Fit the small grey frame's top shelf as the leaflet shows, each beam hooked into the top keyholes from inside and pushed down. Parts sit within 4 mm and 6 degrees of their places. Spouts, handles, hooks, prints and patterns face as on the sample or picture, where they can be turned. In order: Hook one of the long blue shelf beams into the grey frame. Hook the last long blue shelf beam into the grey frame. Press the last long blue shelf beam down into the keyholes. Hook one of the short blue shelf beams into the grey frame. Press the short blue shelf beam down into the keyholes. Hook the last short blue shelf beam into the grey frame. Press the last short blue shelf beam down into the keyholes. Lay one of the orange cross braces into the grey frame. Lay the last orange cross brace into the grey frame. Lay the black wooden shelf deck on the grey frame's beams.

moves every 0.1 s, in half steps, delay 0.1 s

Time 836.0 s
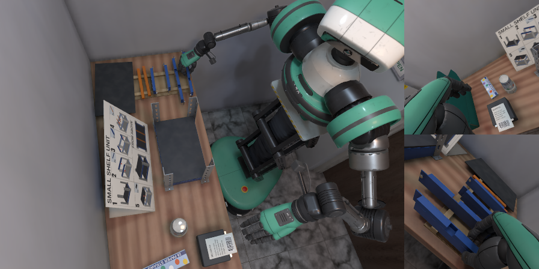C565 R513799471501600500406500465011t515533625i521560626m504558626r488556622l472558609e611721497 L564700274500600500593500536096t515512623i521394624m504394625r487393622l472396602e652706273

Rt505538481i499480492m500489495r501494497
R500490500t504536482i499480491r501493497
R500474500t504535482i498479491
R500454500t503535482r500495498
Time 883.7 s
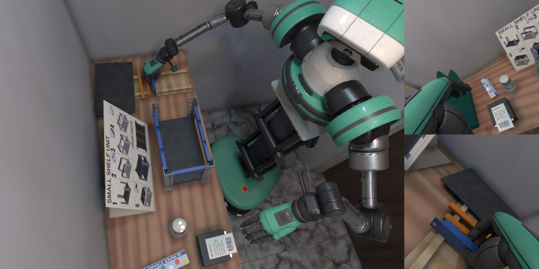C565 R469799456501600500406501465008t515536624i521560626m504558625r487555622l473555609e561711489 L564700274500600500593500536096t515512623i521394624m504394625r487393622l472396602e652706273

R500482500
R500464500r501494497
R500448500i496479491m500491496
R500442500
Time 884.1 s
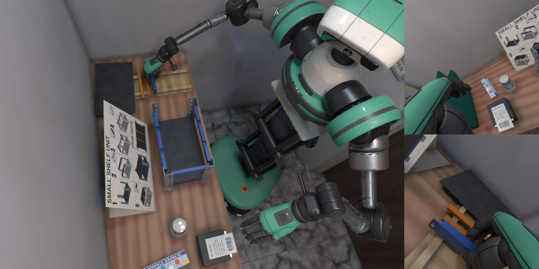C565 R469795456501600499406501465008t516535624i524558625m505557625r487555622l473555609e562709491 L564700274500600500593500536096t515512623i521394624m504394625r487393622l472396602e652706273

R500460500
hold
Rt504540480i491484492m500493497
hold
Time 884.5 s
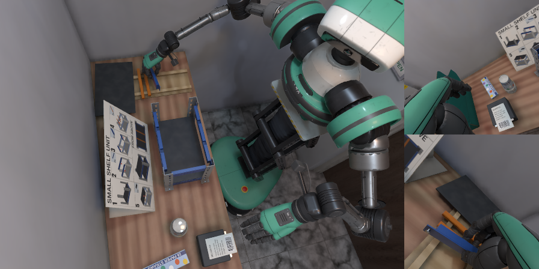C565 R469787456501600500406501465008t516533625i529555625m504556624r488556622l473555609e562705494 L565700274500600500593500536096t515512623i521394624m504394625r487393622l472396602e652706273

R500494500
R501474496
R504448493t502535482i500477490m501492496r500497499
R505418489500498500500
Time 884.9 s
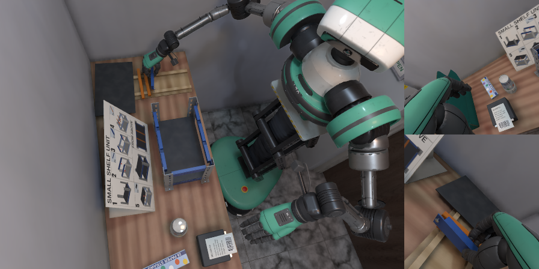C565 R469786456501600499406501465007t517537624i520561626m504557625r488553621l473555609e562704495 L564700274500600500593500536096t515512623i521394624m504394625r487393622l472396602e652706273

R506400485
R507390481500496500500
R506392477500492500500
R499400463500482500500t500534482i503476490
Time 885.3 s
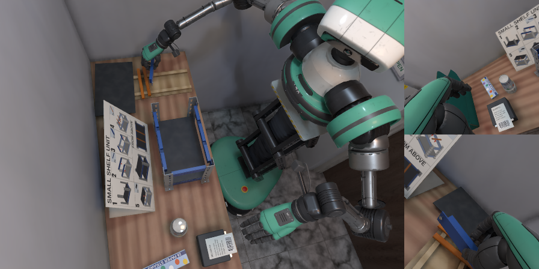C565 R470766453501600500407501463007t517537624i516561626m504556624r488551620l473555609e564694500 L564700274500600500593500536096t515512623i521394624m504394625r487393622l472396602e652706273

R493412449500472498500
R488434441500466498500e474510479
R484456440502464500500t500536482i494479491r501493497
R482474440502462500500
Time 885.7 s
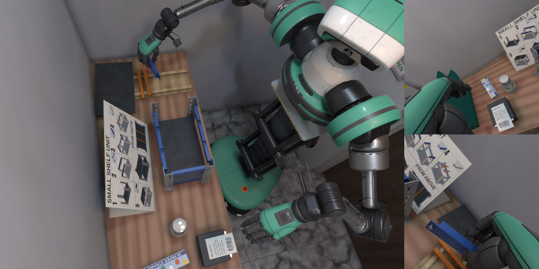C565 R469748443501600500415501447008t516534624i527556625m505557625r487557622l473555609e561692499 L565700274500600500593500536096t515512623i521394624m504394625r487393622l472396602e652706273

R484484442500462498500t502539481i491484493m500493497
R490488444500462500500
R495492447502462500500t504541480
R503494449502462500500
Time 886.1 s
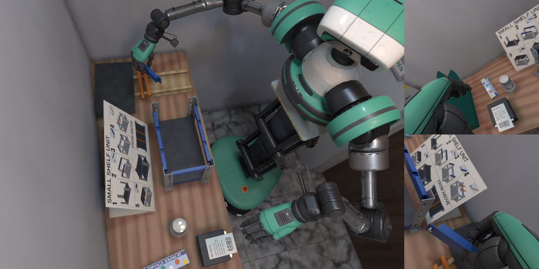C565 R466744431501600501433502426008t515534625i521557626m505557625r487555622l473555609e553698490 L564700274500600500593500536096t515512623i521394624m504394625r487393622l472396602e652706273

R511492449502462500500t503536481i501478490m500492496
R518494453501462502500
R524496455500462502500t501534482
R532498457500462500500
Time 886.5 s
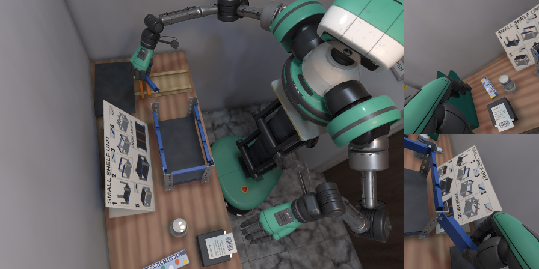C565 R468743420499600503456502410007t517537624i515561626m504557625r488551620l473555609e548700483 L564700274500600500593500536096t515512623i521394624m504394625r487393622l472396602e652706273

R538496458502462500500t499533483i504475489r500498499
R545498460502462500500
R549500461502462500500
R555500463500462500500
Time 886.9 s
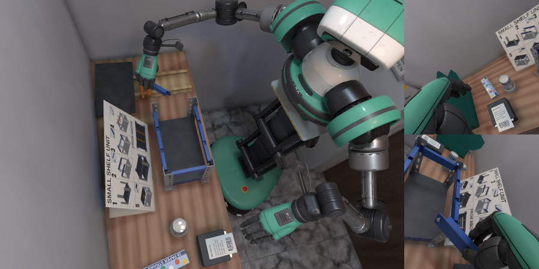C565 R475742411498600503483503401007t517537624i521561626m504557625r487554621l473555609e547702479 L564700274500600500593500536096t515512623i521394624m504394625r487393622l472396602e652706273

R557500463500462500500
R559500464502462500500
R558502465502464500500
R554504468500466500500e497500495
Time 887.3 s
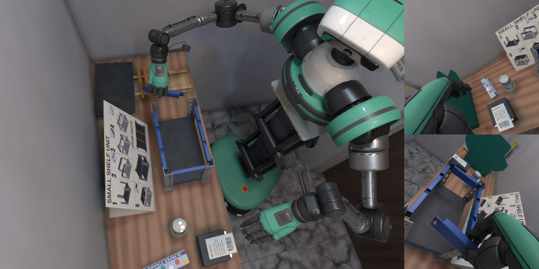C565 R487743403496600503511503401008t516536624i522560626m504557625r487555621l473555609e546703478 L564700274500600500593500536096t515512623i521394624m504394625r487393622l472396602e652706273

R547506471500470500500
R532514479500478500500
R520520487500486500500
R510514494
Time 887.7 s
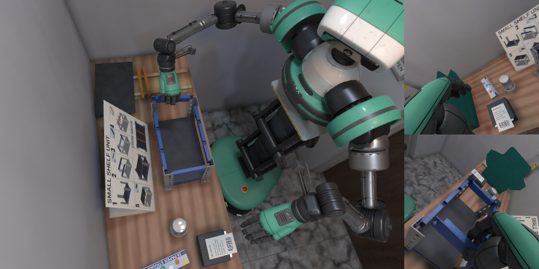C565 R497744397495600502533504406008t516536624i522560626m504557625r487555621l473555609e546704476 L564700274500600500593500536096t515512623i521394624m504394625r487393622l472396602e652706273

hold
hold
hold
R501516504492494492500t499534483r501494497
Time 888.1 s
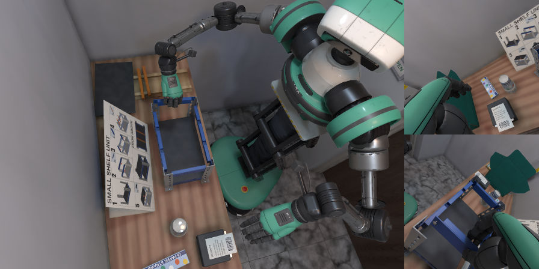C565 R498746396495600502535504406008t516536624i522560626m504557625r487555621l473555609e546705476 L564700274500600500593500536096t515512623i521394624m504394625r487393622l472396602e652706273

R502536509486488484500
R500554506
R499560504
R501550502
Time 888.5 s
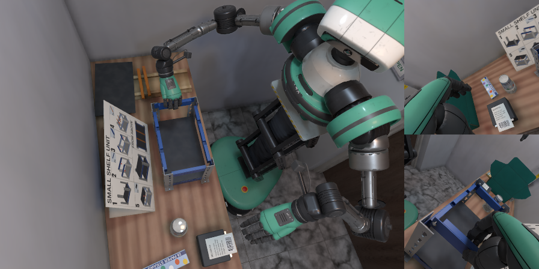C565 R499755397502600496540495408008t515536624i522559626m504557625r487555621l473555609e547708474 L564700274500600500593500536096t515512623i521394624m504394625r487393622l472396602e652706273

R501532504500500500500
R500514506
R498504508
R498500510
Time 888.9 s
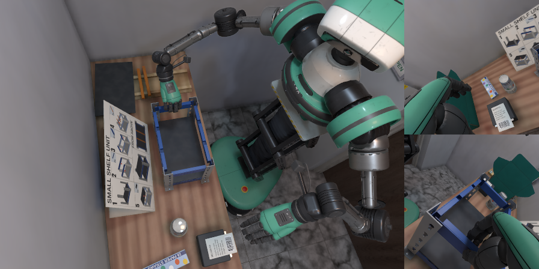C565 R499761398502600496540495408008t515536624i522559626m504557625r487555621l473555609e548710474 L564700274500600500593500536096t515512623i521394624m504394625r487393622l472396602e652706273

R497500512
R497500512
R497498514
R497500518
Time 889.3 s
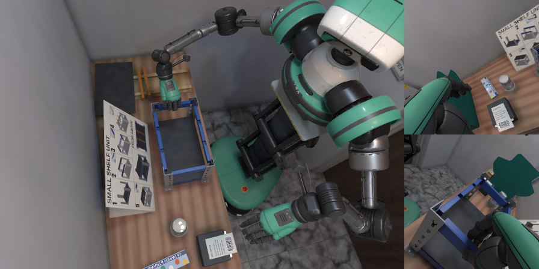C565 R498761400502600495540495408008t516536624i522560626m504557625r487554621l473555609e548710475 L564700274500600500593500536096t515512623i521394624m504394625r487393622l472396602e652706273

R495500526
R494500531496500499500
R491500535492500498500t498531484i498473488m500489495r502492497
R492500531494500499500t504534482i498476490m500489495r501495498l500498499
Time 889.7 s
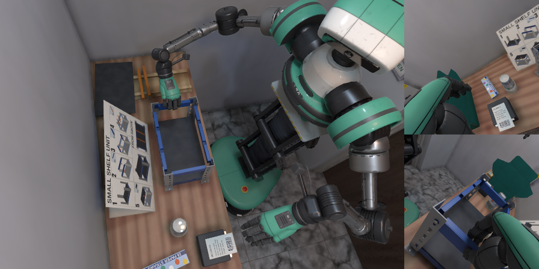C565 R498761401503600492540492409008t515539624i522562626m504560626r487557622l473555609e549710476 L565701272500600500593500536096t515512623i521394624m504394625r487393622l472396602e652706273

hold
hold
hold
R500506516496500499500
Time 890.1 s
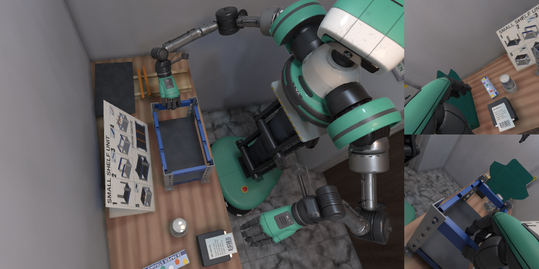C565 R497761401503599490540489409007t519540623i529564627m503561626r487558622l474554608e550710476 L564701272500600500593500536096t515512623i521394624m504394625r487393622l472396602e652706273

R500512508490498498500
R500520508486498497500
R502530509486498497500
R502538509493498496500
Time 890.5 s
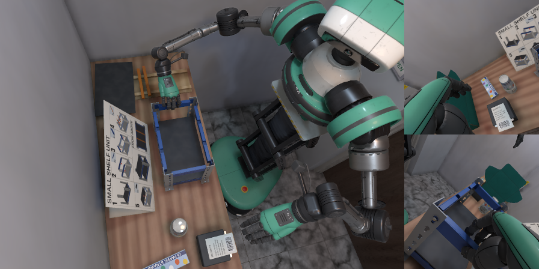C565 R497761401504598481539481410007t520540623i530563627m504560626r487558622l473553608e550712476 L565700274500600500594500535096t515512623i521394624m504394625r487393622l472396602e652706273

R502544507497498495500
R502544507
R503540505
hold
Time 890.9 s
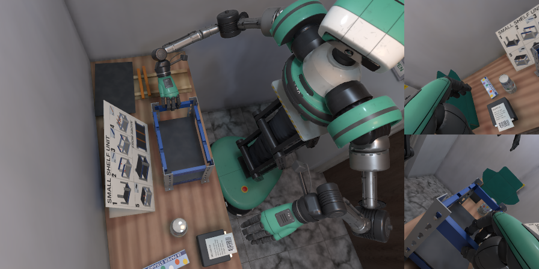C565 R497764401505597477539477411007t521539623i530563627m504560626r487558622l473553608e551714475 L565700273500600500593500536096t515512623i521394624m504394625r487393622l472396602e652706273

hold
hold
hold
R501518502502498500500t499517493i493486496m501494498r500497499
R501504502500500500500t499500500i500499500m500499500r500500501
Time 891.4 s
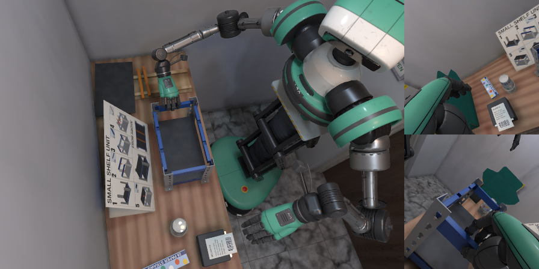C565 R497764401505597477539477411007t521539623i530563627m504560626r487558622l473553608e551714474 L565700274500600500593500536096t515512623i521394624m504394625r487393622l472396602e652706273

R500502502t500499500i501501500m500501500r500501500l500501500
R500498500t500499500i502501500m500501500r500502499l500502500
R502480500t500499499i501501499m500502499r500502499l500503500
R504460501t499497500i500502499m500502499r500503500l500504500
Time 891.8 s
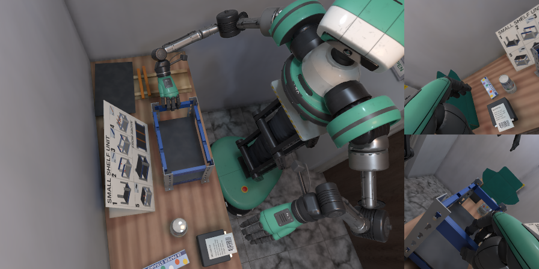C565 R496764401505597477539477411011t521537623i530565627m504562626r487560622l473554608e551714475 L564700274500600500593500536096t515512623i521394624m504394625r487393622l472396602e652706273

R519454497506506501500t496490500i497505498m500507499r500508500l499512501e505476530
R541462492512512501500t495490501i494504499
R556480490516516500500i494501500m500503500l500509501
R561494489517518498500l500505500
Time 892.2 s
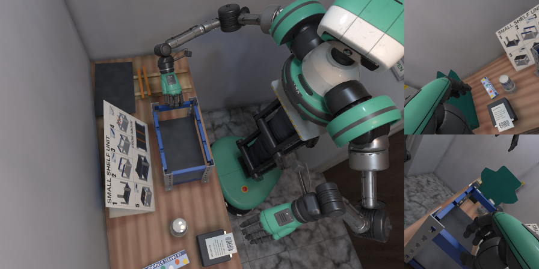C565 R501756401504598481535481408025t518529624i527570625m504568625r487567622l472565609e553709481 L564700274500600500593500536096t515512623i521394624m504394625r487393622l472396602e652706273

R552500489515516498500t499499500i496498500
R539504492511512499500t499499500l500502500
R522512495506506500500
R506520500
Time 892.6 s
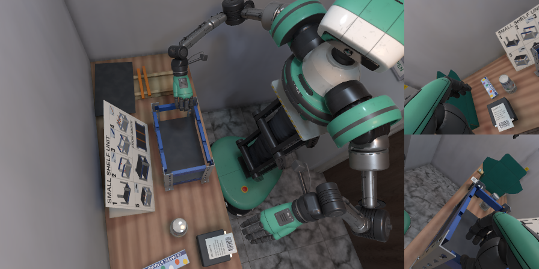C565 R512756399503600492524492403027t516526624i522568626m504568625r487568622l472570609e556707487 L565700274500600500593500536096t515512623i521394624m504394625r487393622l472396602e652706273

R500528500
R500530500
R502540500t498500501
R502548500
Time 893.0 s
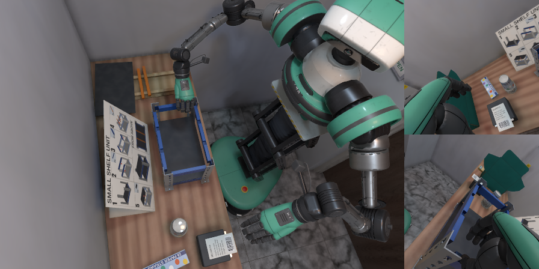C565 R512758399502600493523493403026t516527623i521568626m504568625r487568622l472571609e557707487 L565700274500600500593500536096t515512623i521394624m504394625r487393622l472396602e652706273

R502546500t498498502
R502540499t498497502
R500516498t498496502
R500492498
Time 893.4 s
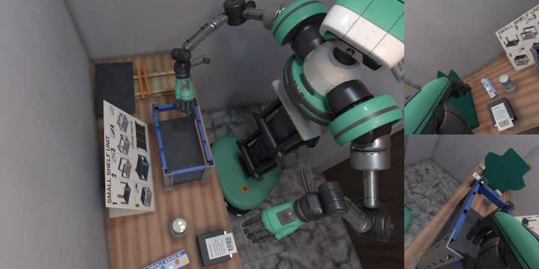C565 R512759399501600494523494403025t515528623i521568626m504568625r487568622l472571609e557708487 L566700274500600500593500536096t515512623i521394624m504394625r487393622l472396602e652706273

R498488500t499495502
Rt500497501
R502494500t501501500
R502496500t501502499
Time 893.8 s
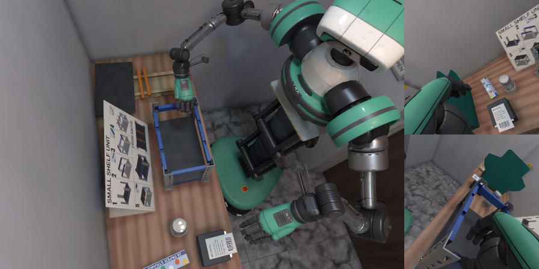C565 R512758399503600494524493403029t514523625i521568626m504568625r487568622l472571609e556707487 L564701273500600500593500536096t515512623i521394624m504394625r487393622l472396602e652706273

Rt501502499
hold
hold
R498500500
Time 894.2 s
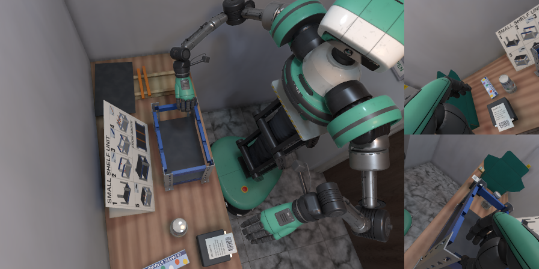C565 R513757399503600493524493403027t515526624i521568626m504568625r487568622l472571609e557707487 L565700274500600500593500536096t515512623i521394624m504394625r487393622l472396602e652706273

hold
hold
R500476500i500499500r501498500l500498500
R497450503500502500500t501505499i500497499m500498499
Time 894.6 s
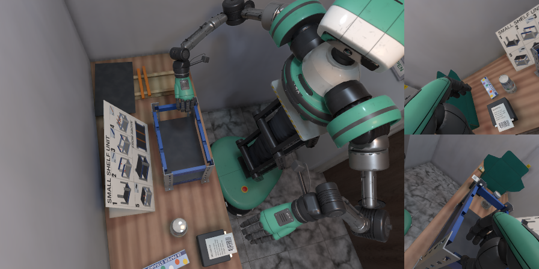C565 R512757399503600493524493403027t515526624i521568626m504568625r487568622l472571609e557707487 L564700274500600500593500536096t515512623i521394624m504394625r487393622l472396602e652706273

R488430515500510500500t500502500i500498500m500498500
R478428528502520500500t500505499i500497500
R467448541502530500500t501509498i500495499m500498500
R458476549502534499500t500499500i500501500m501500500
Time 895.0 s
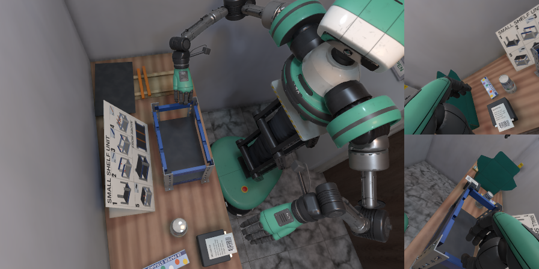C565 R510745402502600493517493402022t515529624i521565625m504566625r488566622l472569609e556702491 L564700274500600500593500536096t515512623i521394624m504394625r487393622l472396602e652706273

R456494553502536499500m500501500e515466529
R454498552502538500500m500501500
R456500553502538500500t500497501i500501500
R456502553502536500500
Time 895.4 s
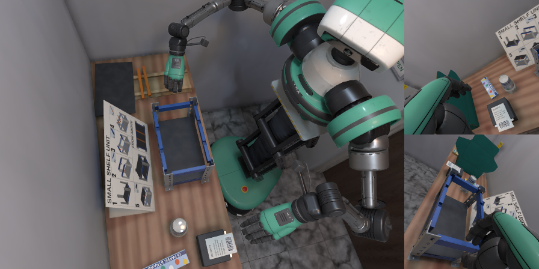C565 R500741412501600495490495401022t515529624i521566625m504566625r488566622l472569609e560695497 L564700274500600500593500536096t515512623i521394624m504394625r487393622l472396602e652706273

R456506553502536500500
R456512551502536500500
R456516551502536499500
R456520551502536499500
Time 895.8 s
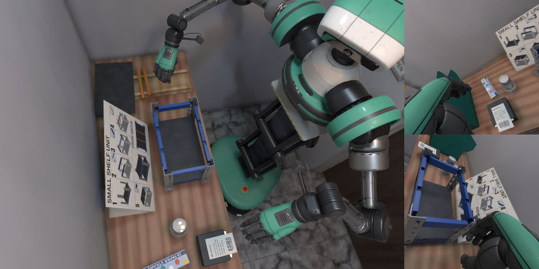C565 R491743423500600496464496407024t515527625i521566625m504566625r488566622l472569609e563691500 L564700274500600500593500536096t515512623i521394624m504394625r487393622l472396602e652706273

R456526551502538500500
R456532551502538500500
R456540551502536500500
R456548551502536499500
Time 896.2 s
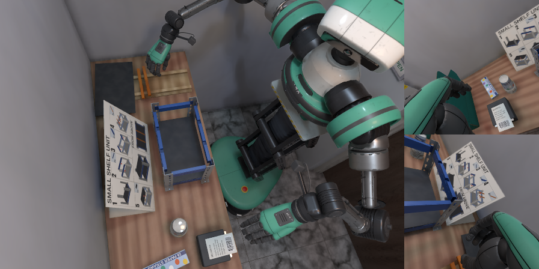C565 R481748434500600498440498420024t515527625i521566625m504566625r488566622l472569609e564690501 L564700274500600500593500536096t515512623i521394624m504394625r487393622l472396602e652706273

R456558551502538499500
R456566551502536499500
R457576549502534500500
R457582547502532500500
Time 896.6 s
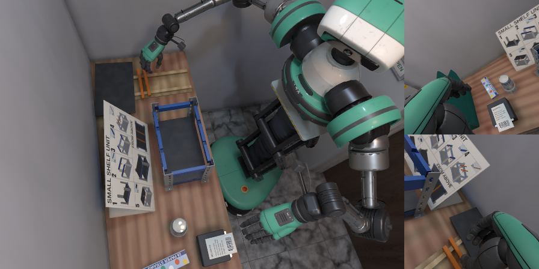C565 R472760445501600499421500439024t515527625i521566625m504566625r488566622l472569609e563694499 L564700274500600500593500536096t515512623i521394624m504394625r487393622l472396602e652706273

R462590542502526500500
R468592535500520500500
R477588527500514500500
R482580520502508500500
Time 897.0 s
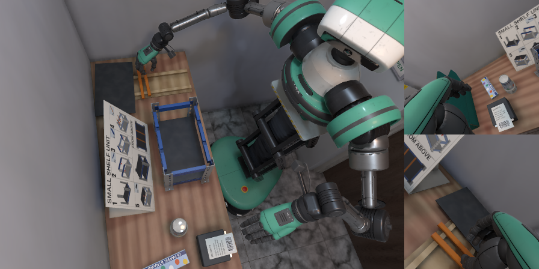C565 R464779454502600499410501456024t515527625i521566625m504566625r488566622l472569609e560704492 L564700274500600500593500536096t515512623i521394624m504394625r487393622l472396602e652706273

R488564514
R492548506
R495524503
R500508500
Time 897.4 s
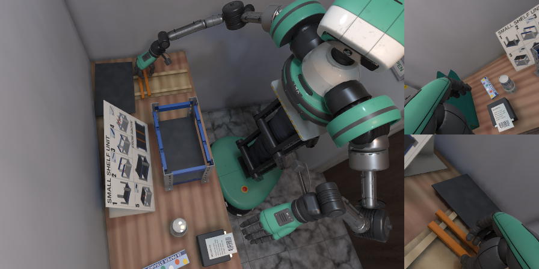C565 R461793458502600500409501459024t515527625i521566625m504566625r488566622l472569609e557712484 L564700274500600500593500536096t515512623i521394624m504394625r487393622l472396602e652706273

R500500500
hold
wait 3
R502498500
hold
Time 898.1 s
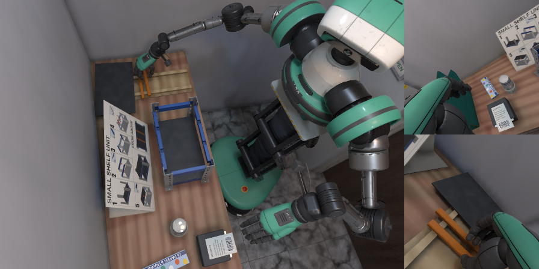C565 R461794458501600500409501459024t515527625i521566625m504566625r488566622l472569609e557713484 L564700274500600500593500536096t515512623i521394624m504394625r487393622l472396602e652706273

hold
hold
R498504500500506500500
R496510499498512500500
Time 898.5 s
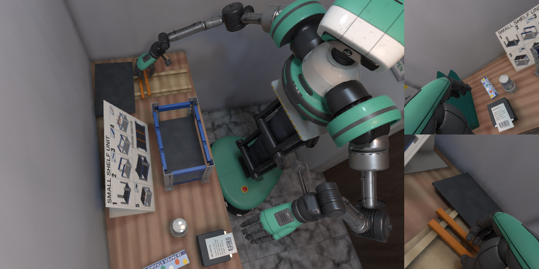C565 R461794458501600500409501459024t515527625i521566625m504566625r488566622l472569609e557712484 L564700274500600500593500536096t515512623i521394624m504394625r487393622l472396602e652706273

R496518499498516500500
R498524500500516500500e494504490
R498526500500512500500
R500524500500508502500
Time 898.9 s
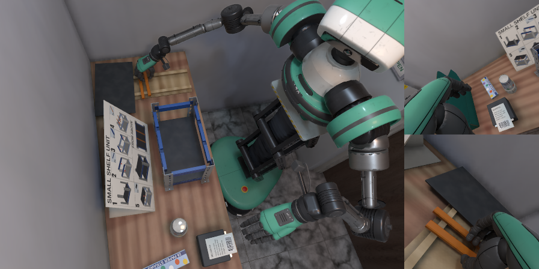C565 R460798458502600499405501469024t515527625i521566625m504566625r488566622l472569609e557713482 L564700274500600500593500536096t515512623i521394624m504394625r487393622l472396602e652706273

R512516503
R521506505
R525500508
R521500505
